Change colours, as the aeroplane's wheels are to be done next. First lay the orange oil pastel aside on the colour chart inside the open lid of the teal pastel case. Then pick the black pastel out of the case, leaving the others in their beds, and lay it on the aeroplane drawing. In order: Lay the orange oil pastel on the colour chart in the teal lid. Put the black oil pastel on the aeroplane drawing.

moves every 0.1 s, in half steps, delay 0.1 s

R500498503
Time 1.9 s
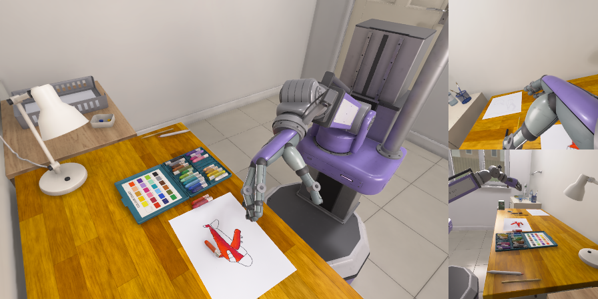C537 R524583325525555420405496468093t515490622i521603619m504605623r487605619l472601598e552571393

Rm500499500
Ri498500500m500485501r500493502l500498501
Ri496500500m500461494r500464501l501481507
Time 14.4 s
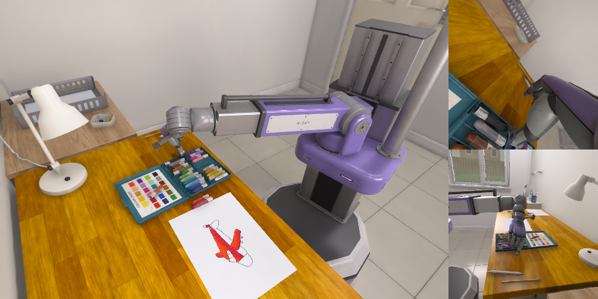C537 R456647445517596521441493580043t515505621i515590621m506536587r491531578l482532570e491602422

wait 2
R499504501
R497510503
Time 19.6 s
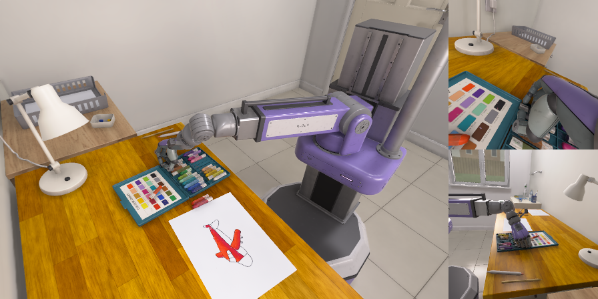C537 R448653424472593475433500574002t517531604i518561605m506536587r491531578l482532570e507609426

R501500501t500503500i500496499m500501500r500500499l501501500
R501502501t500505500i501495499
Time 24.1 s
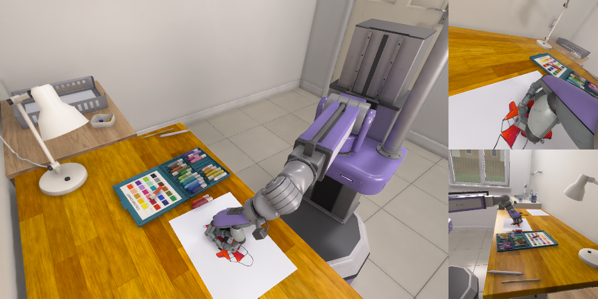C537 R499655349488596475410500544000t518537605i520556604m507532570r492528564l483531557e546610373

R500474503t500498500i499501500r500500499l501500500
R501466501i499501500
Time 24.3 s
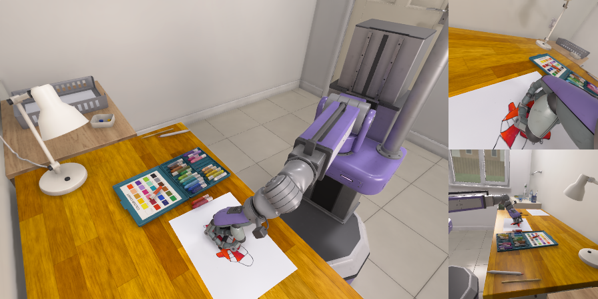C537 R499654349487596475410500544000t518536605i520557604m507532570r492528565l483531556e546608373

R504450504t500495500i499505501m500500501r500500501l500500501
R508436509t500492499i499509501m500500503r499501505l499500505
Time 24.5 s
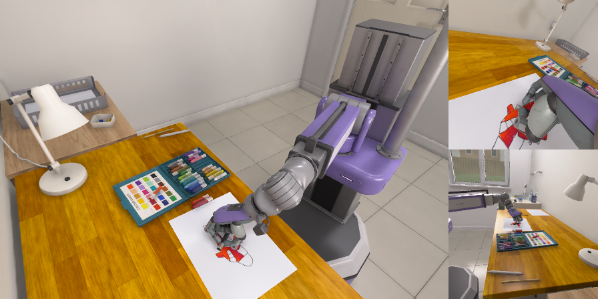C537 R499652349487596475410500544000t518535605i519558604m507532570r492528564l483531556e546606373

R514424515t499490500i498511501m500502511r499501505l499500510
R516420518t499490502i498511501m500502509r499503507l500500506
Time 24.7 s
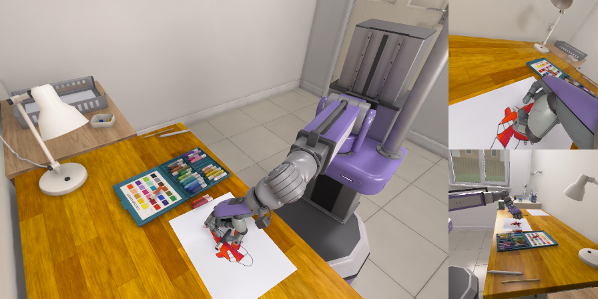C537 R499645350488596475410500544001t518531604i519562604m507532571r492528566l483531557e547601374

R516424518t498490502i498511500m499503509r500502507l501500506
R515434516t498489503i498511502m499502507r500501506l501500505
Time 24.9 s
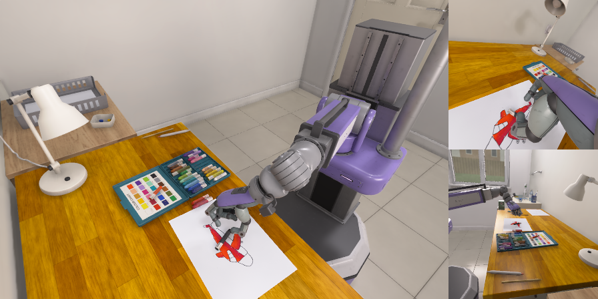C537 R501637351487596475410500544012t517525605i517569605m507534578r491530571l482531563e548595375

R514450515t498490506i498511507m499502507r500501505
R509462513t499488511i499511511
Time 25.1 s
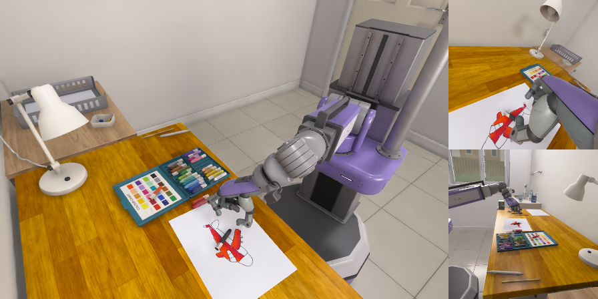C537 R502631353487596475410500544020t516520606i517575605m507535581r492531574l482531565e550589376

R505478509t500490513i500507514m500501502l500501502
Rt501493509i500503509
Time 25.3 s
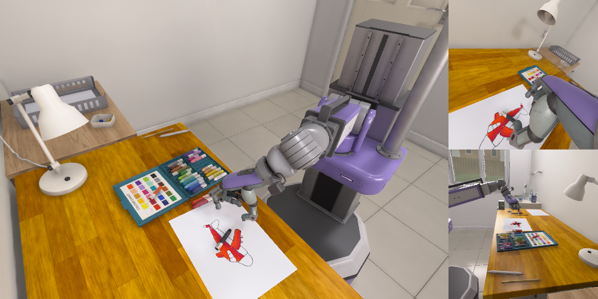C537 R504626354487596475410500544033t515512612i515584612m506536586r491531578l483531568e551586377

Rt500497504i500502504
Ri500503501l500501501
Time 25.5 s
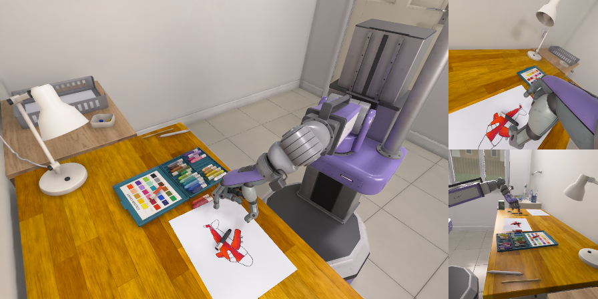C537 R504625354487596475410500544042t515505620i515587620m506536587r491532578l482531569e551585378

Rt499500500l500501501
Rl500501502
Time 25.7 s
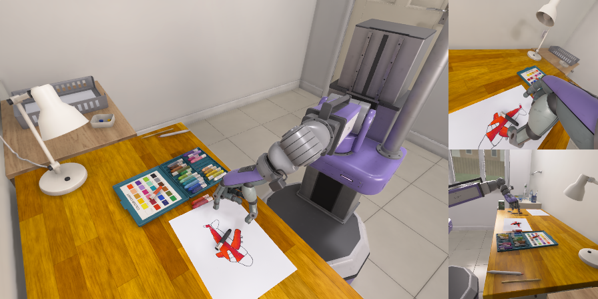C537 R504625354487596475410500544043t515505621i515589621m506536587r491532578l482531569e551585378

hold
hold
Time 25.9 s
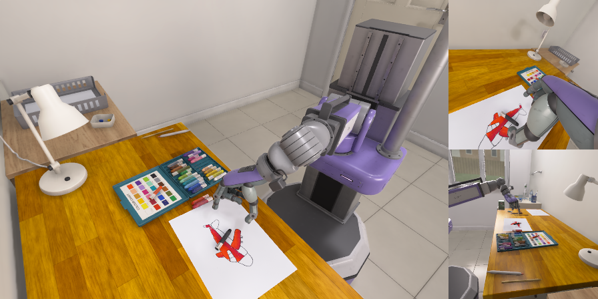C537 R504625354487596475410500544044t515505621i515590621m506536587r491532578l482532570e551585378

hold
hold
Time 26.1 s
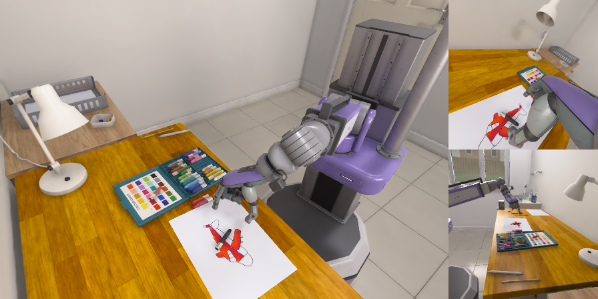C537 R504625354487596475410500544044t515505621i515590621m506536587r491532579l482532570e551585378

hold
hold
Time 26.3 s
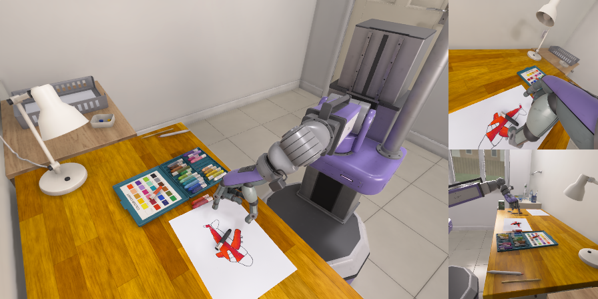C537 R504625354487596475410500544044t515505621i515590621m506536587r491532579l482532570e551585378

hold
hold
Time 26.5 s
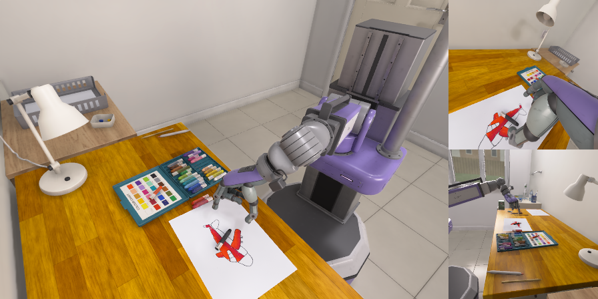C537 R504625354487596475410500544044t515505621i515590621m506536587r491532579l482532570e551585378

done
